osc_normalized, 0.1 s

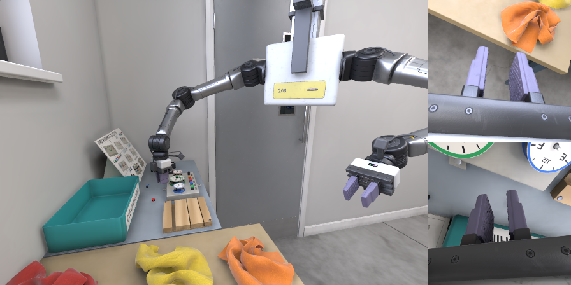R 433 -505 930, 0 0 -100, 25 97 0, 20. L 481 205 1055, 75 -43 -50, -50 -87 0, 29. Base. Camera 1034 122 1292, -84 -49 -22, -50 87 -1

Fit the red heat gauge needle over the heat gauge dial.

[0.072, 0.000, -0.015, 0.003, 0.003, 0.303, 0.58, 0.000, 0.000, 0.000, 0.000, 0.000, 0.000, 0.39, 0.000, 0.000, 0.000]
